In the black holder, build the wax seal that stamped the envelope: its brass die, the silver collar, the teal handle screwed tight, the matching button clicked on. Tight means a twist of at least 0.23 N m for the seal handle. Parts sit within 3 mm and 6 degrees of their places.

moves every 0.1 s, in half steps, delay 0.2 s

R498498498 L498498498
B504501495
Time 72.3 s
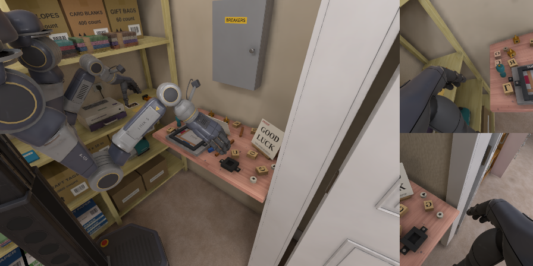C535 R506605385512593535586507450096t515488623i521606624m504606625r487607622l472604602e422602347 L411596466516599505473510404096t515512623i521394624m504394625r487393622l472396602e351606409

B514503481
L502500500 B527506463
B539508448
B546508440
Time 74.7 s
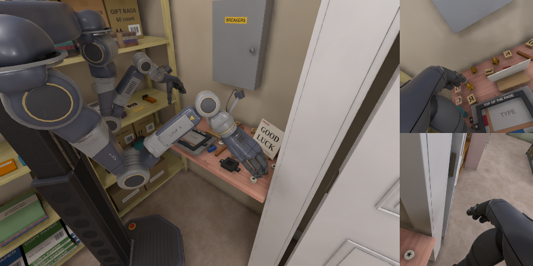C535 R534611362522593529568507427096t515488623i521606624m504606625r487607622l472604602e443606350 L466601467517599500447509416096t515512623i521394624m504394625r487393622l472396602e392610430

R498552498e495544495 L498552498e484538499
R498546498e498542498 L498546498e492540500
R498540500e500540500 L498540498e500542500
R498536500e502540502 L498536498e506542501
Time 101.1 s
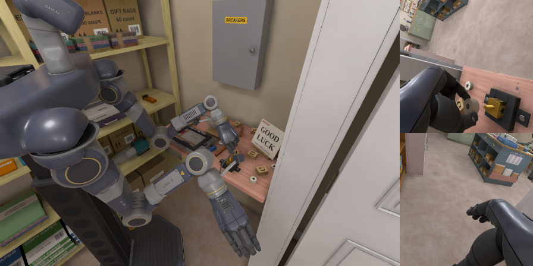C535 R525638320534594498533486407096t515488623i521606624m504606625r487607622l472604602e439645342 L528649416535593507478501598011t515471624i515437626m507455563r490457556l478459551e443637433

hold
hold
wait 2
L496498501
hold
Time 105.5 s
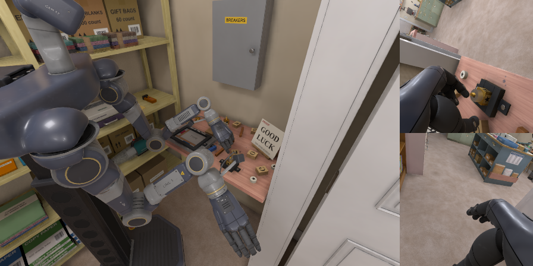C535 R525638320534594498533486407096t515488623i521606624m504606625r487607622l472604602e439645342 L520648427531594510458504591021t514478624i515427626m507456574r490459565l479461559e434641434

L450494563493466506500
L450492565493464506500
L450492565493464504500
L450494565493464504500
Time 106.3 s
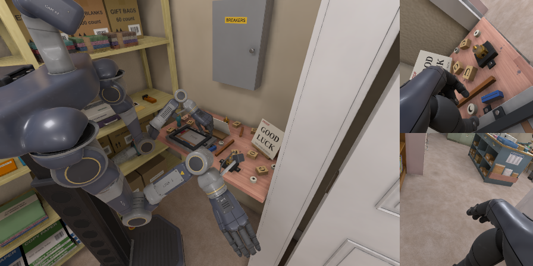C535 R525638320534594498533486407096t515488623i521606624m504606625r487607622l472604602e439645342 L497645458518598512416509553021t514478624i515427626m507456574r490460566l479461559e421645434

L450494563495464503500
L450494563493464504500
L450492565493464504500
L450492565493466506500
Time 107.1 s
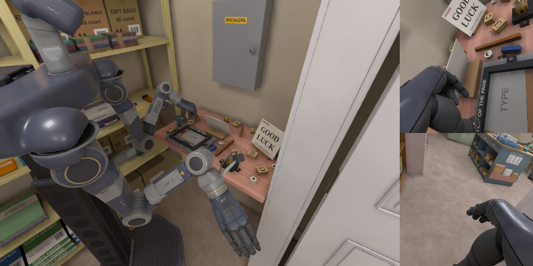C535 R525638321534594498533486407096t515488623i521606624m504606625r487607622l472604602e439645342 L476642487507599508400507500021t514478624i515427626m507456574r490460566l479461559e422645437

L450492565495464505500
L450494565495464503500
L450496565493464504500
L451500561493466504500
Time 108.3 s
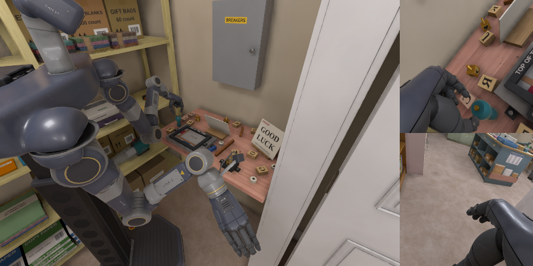C535 R525638321534594498533486407096t515488623i521606624m504606625r487607622l472604602e439645342 L456644513500600499412499453021t514478624i515427626m507456574r490460566l479461559e428642447

Lt500514502i502485502m499496522
Lt500525501i505475500m498474543
Lt500528498i508474498m499449544
Lt501520497i507482497m501448526
Lm502462507
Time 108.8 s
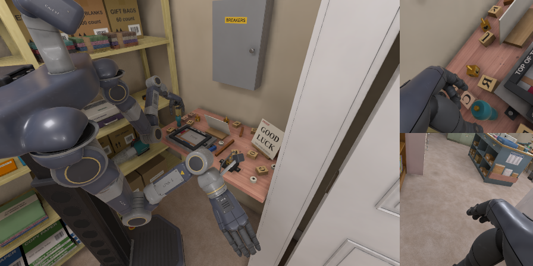C535 R525638321534594498533486407096t515488623i521606624m504606625r487607622l472604602e439645342 L456643513500600499411499453070t515502626i520402627m504432619r490460566l479461559e428642447

Li501497499m502482500
hold
hold
hold
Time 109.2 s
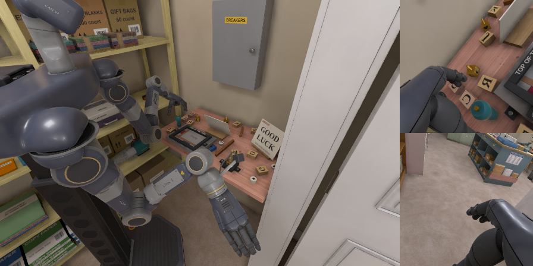C535 R525638321534594498533486407096t515488623i521606624m504606625r487607622l472604602e439645342 L456643513500600499411499453096t516512623i524394624m507394626r490460566l479461559e428642447

L500516498t499490501i500506501m500506499
L500532498t499483501i500512501m500512499
L500538498502500500500i500513501m500511500
L500534498t500488500i500512500m500513500
L498530498i500512500m500512500
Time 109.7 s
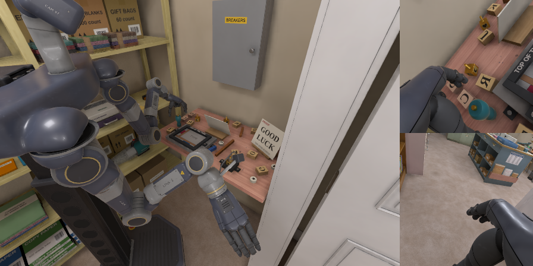C535 R525638321534594498533486407096t515488623i521606624m504606625r487607622l472604602e439645342 L456648513500600500411499453081t515499624i524404625m507403625r490460566l479461559e425643444

L498526498t500492500i500511500m500512500
L498516498t500494500i500499500m499500500
Lt501489500i499500500m500501500r500500498l500500499
Lt500501500i500501500m500501500r500499500l500501500
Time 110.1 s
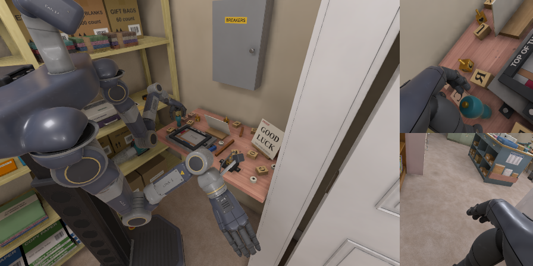C535 R525638321534594498533486407096t515488623i521606624m504606625r487607622l472604602e439645342 L456655513500600500411500454056t515488624i524417626m506417625r490460566l479461559e422645441

Lt500496500i500506500m500506500r500500499l500500499
Lt500503500i501502500m500503500r500500501l500500501
Lt500497500i500501500
L500498498t500502500i500501500m500501500
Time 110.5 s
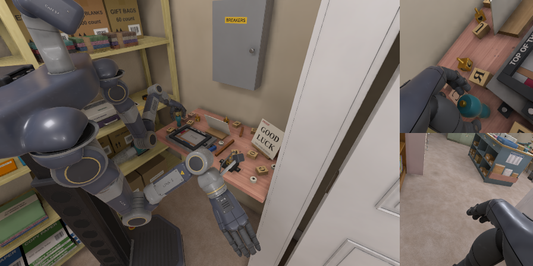C535 R525638321534594498533486407096t515488623i521606624m504606625r487607622l472604602e439644342 L456655513500600500411500453050t515485624i524419626m506419625r490460566l479461560e422645440

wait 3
Lt500495500i500505500m500505500
L500498500
Li500506500m500505500
Lt500496500i500506500m500505500
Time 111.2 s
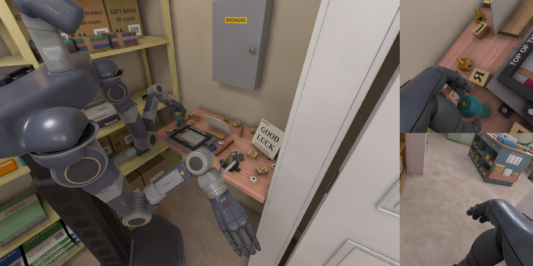C535 R525638321534594498533486407096t515488623i521606624m504606625r487607622l472604602e439645342 L457655513500600500411500453043t515482624i524424626m506424625r490460566l479461560e422645441

Lt500496500i500506500m500505500
Lt500496500i500506500m500505500
Lt500496500i500506500m500505500
Lt500501500i500501500m500505500
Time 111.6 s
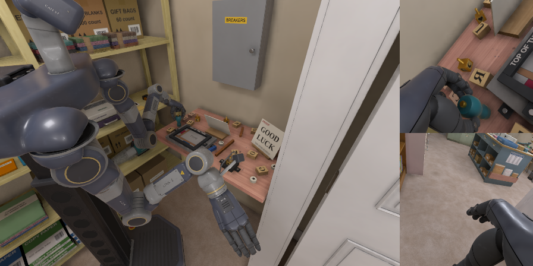C535 R525638321534594498533486407096t515488623i521606624m504606625r487607622l472604602e439645342 L457655513500600500411500453035t515479624i524430626m506429625r490460566l479461560e422644441

Lt500494499i500504499m500502499
Lt501483496i499508497m500505497r500500498l500500498
Lt502473492i499512496m500509496r500500497l501500497
Lt503473492i498513496m500511496
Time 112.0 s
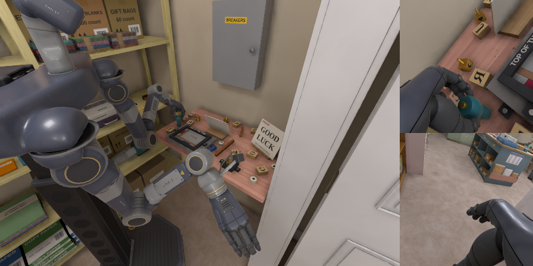C535 R525638321534594498533486407096t515488623i521606624m504606625r487607622l472604602e439645342 L457655513500600500411500453032t515479624i524432625m506432625r490460566l479461559e422645441

Lr500500497l501499497
Li498514496m499512496r500500497
Lr500500497l500500498
Lr500500497l500500498
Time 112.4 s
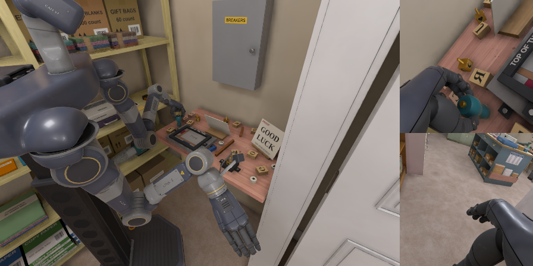C535 R525638321534594498533486407096t515488623i521606624m504606625r487607622l472604602e439645342 L457655513500600500411500453030t515477624i524432625m507432625r490460562l479460556e422645441

hold
L498484498m500511496r500499497l500499498
L500458498
L512444481500496498500
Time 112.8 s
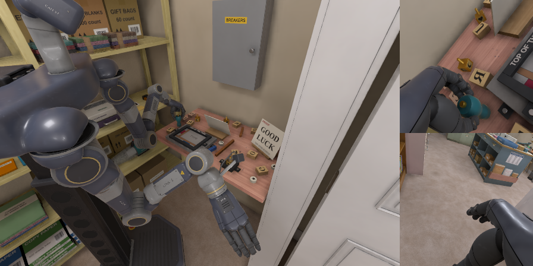C535 R525638321534594498533486407096t515488623i521606624m504606625r487607622l472604602e439645342 L457654513500600500412500453030t515477624i524433625m506432625r491460559l479460553e423644441

L531448453500488498500r499499499l500499498
L549460429500484500500
L558472417500482500500
L562480414500480500500r500498499
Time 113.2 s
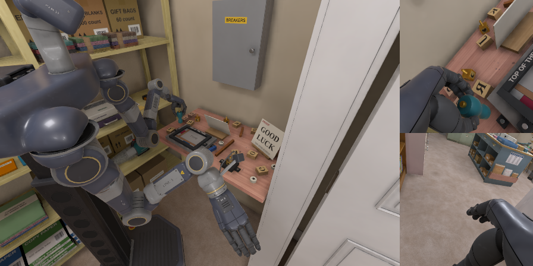C535 R525638321534594498533486407096t515488623i521606624m504606625r487607622l472604602e439645342 L465643502500600500416501446030t515477624i524433625m506432625r490459557l478458551e424644440

L562484414500480500500
L564484415498480500500
L564484415498480498500
L562484414500480498500
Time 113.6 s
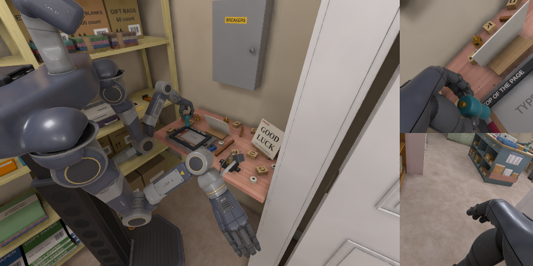C535 R525638320534594498533486407096t515488623i521606624m504606625r487607622l472604602e439645342 L479639483500600500425500434030t515477624i524433625m506432625r490457556l478458551e421645434

L562484412500480500500
L562484414498480500500
L562484416498480500500e550484475
L562484416500480500500
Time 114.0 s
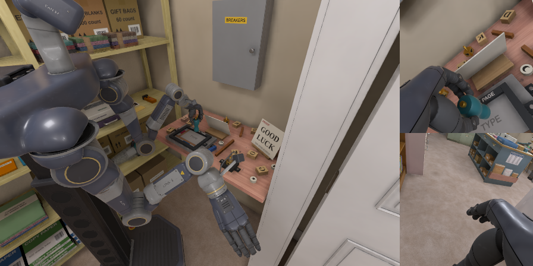C535 R525638320534594498533486407096t515488623i521606624m504606625r487607622l472604602e439645342 L493636465500600500436500423030t515477624i524433625m506432625r490457556l478458551e426644431

L564484413500480498500
L562484414500480498500t504474492
L562484416500480500500
L562484416500480500500e557462451
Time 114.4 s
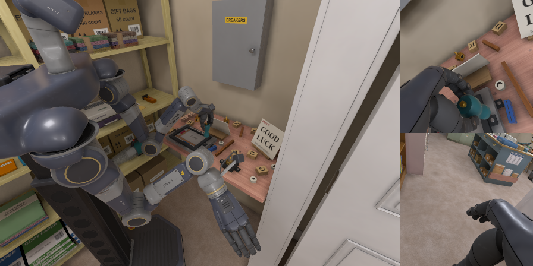C535 R525638320534594498533486407096t515488623i521606624m504606625r487607622l472604602e439644342 L507633446500600500449501414030t515477624i524432625m506432625r490457556l478458551e438639424

L562484416498480498500e551454430
L560484416498480498500e543446413
L560484416500482500500e537436411
L552488426500484500500e529438423
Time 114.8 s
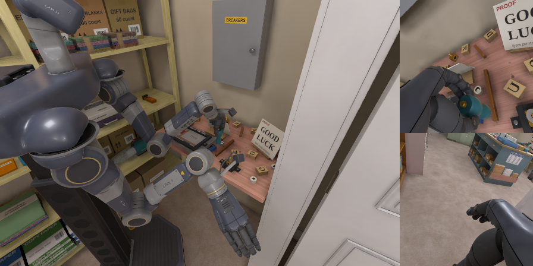C535 R525638320534594498533486407096t515488623i521606624m504606625r487607622l472604602e439645342 L519630430500600500461500408030t516477624i524432625m506432625r490457556l478458551e449629410

L541494443500486498500e519448443
L525498464500492498500e511464465
L509498486
hold
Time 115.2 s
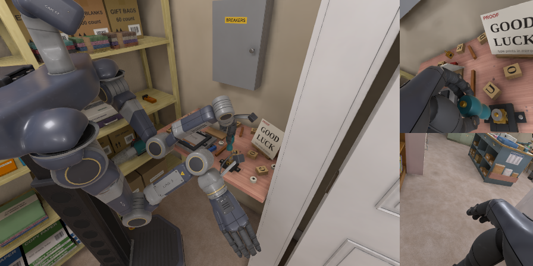C535 R525638320534594498533486407096t515488623i521606624m504606625r487607622l472604602e439644342 L529628416500600500470500404030t516477624i524432625m506432625r490457556l478458551e453618396

hold
L496500503500500500500
L496510503
L499526504
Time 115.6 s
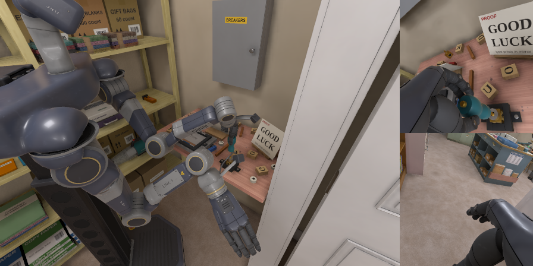C535 R525638320534594498533486407096t515488623i521606624m504606625r487607622l472604602e439644342 L529629416501600500470500404030t516477624i524432625m506432625r490457556l478458551e453618396

L499536506
L497538507
L496534503
L498524500
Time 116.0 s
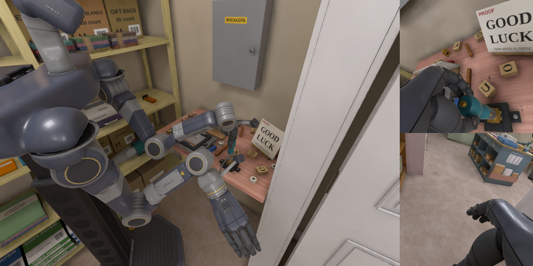C535 R525638320534594498533486407096t515488623i521606624m504606625r487607622l472604602e439644342 L529636417500600500470500404030t516477624i524432625m506432625r490457556l478458551e451621398

L498516500
L498512500
L498508500
hold
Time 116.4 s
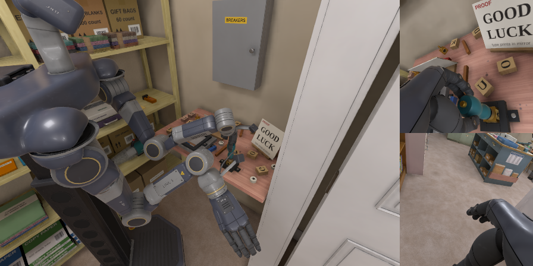C535 R525638320534594498533486407096t515488623i521606624m504606625r487607622l472604602e439644342 L529640417500600500470500404030t516477624i524432625m506432625r490457556l478458551e450623398

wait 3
L496500503
L497500505
hold
hold
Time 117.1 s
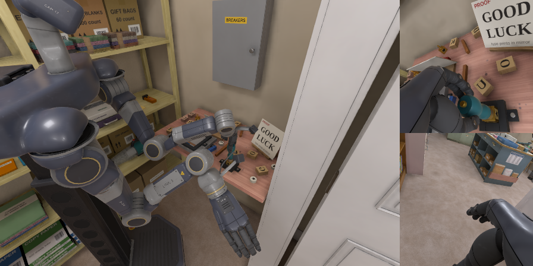C535 R525638320534594498533486407096t515488623i521606624m504606625r487607622l472604602e439644342 L529641417501600500470500404030t516477624i524432625m506432625r490457556l478458551e450623399

hold
L498502502500510500500
L498502500500532502500
L498500500500558502500
L498500500500578500500
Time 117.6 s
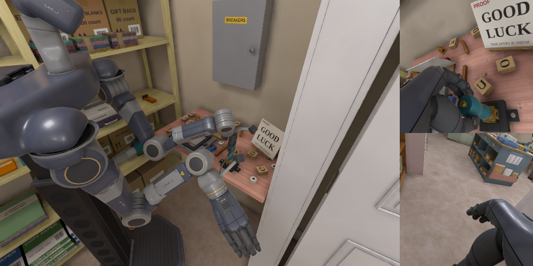C535 R525638320534594498533486407096t515488623i521606624m504606625r487607622l472604602e439644342 L529641417500600500465500406030t516477624i524432625m506432625r490457556l478458551e448624400

L498502502500590498500
L498502500500594500500
L498502500500594500500t501474492
L498502502500594500500
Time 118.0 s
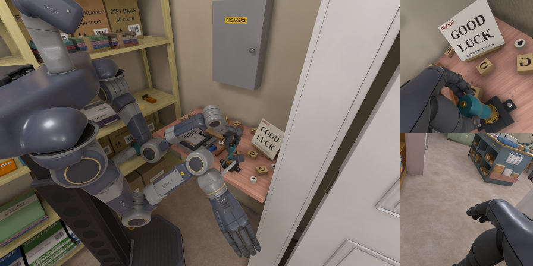C535 R525638320534594498533486407096t515488623i521606624m504606625r487607622l472604602e439644342 L529641417500600500419500442030t517477624i524432625m506432625r490457556l478458551e442633406

L498504502500594500500
L496504501500594500500
L496504501498594500500
L498502502498594500500
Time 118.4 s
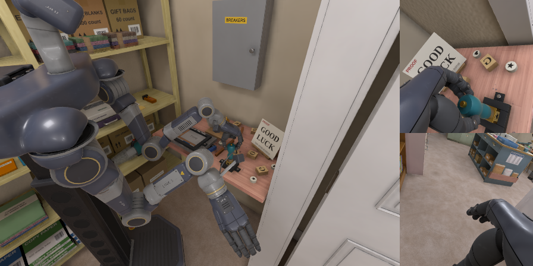C535 R525638320534594498533486407096t515488623i521606624m504606625r487607622l472604602e439644342 L529641417500600501400500508030t517477624i524432625m506432625r490457556l478458551e443634414

L498502502498596500500
L496504503500596500500
L496504501500594500500
L496502501500592500500
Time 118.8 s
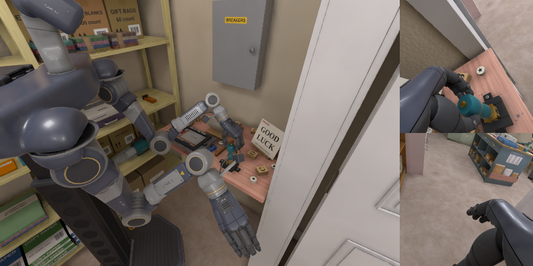C535 R525638320534594498533486407096t515488623i521606624m504606625r487607622l472604602e439644342 L529641417500600501436500577030t517477624i524432625m506432625r490457556l478458551e453629421

L496502503498566500500
L497502505498530502500t500474492i497515496
L496502503
hold
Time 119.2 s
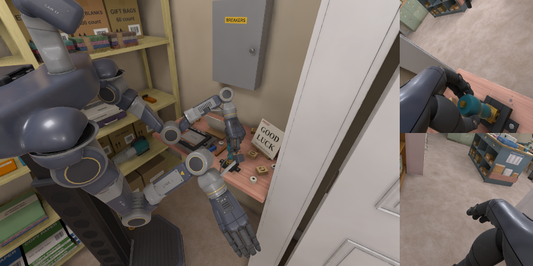C535 R525638320534594498533486407096t515488623i521606624m504606625r487607622l472604602e439644342 L529641417501600500477501597030t517477624i524432625m506432625r490457556l478458551e461622427

L498498500500500500500
hold
hold
hold
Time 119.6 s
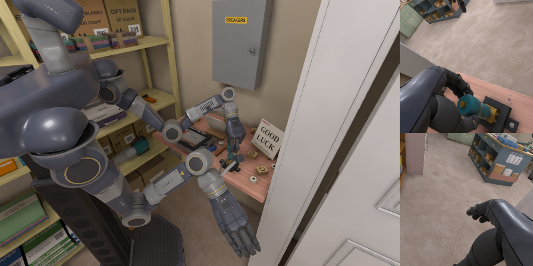C535 R525638320534594498533486407096t515488623i521606624m504606625r487607622l472604602e439644342 L529641417500600499479501598030t516477624i523432625m506432625r490457556l478458551e461622427

hold
L498502500502498500500t500487497i499508498m500506498
L498504500502494502500t501500500i500501500m500501500
L496502501502490502500t500501500i500498500m500499500
L498502500504484501500t500502500i500497500m500497500
